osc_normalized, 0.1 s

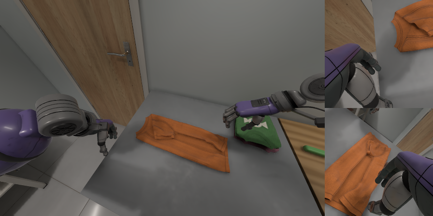R 347 -343 927, 0 0 -100, 51 86 0, 40, tips 15 20 124, 21 74 125, 4 75 125, -12 75 121. L 393 145 887, -31 5 -95, -94 15 32, 65, tips 15 -7 125, 21 -87 125, 4 -88 125, -13 -88 121. Base. Head -11 47. Camera 174 -16 1282, 67 -14 -73, -20 -98 0

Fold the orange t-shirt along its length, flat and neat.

[-0.001, 0.005, -0.010, 0.000, 0.000, 0.000, 0.18, 0.000, 0.000, 0.000, 0.000, 0.000, 0.000, 0.000, 0.000, 0.000, 0.000, 0.000, 0.000, -0.013, -0.075, 0.009, -0.003, -0.013, -0.084, -0.15, 0.000, -0.038, 0.000, 0.000, 0.025, 0.000, 0.000, 0.018, 0.000, 0.000, 0.007, 0.000, 0.000, 0.000, 0.000, 0.000, 0.000]
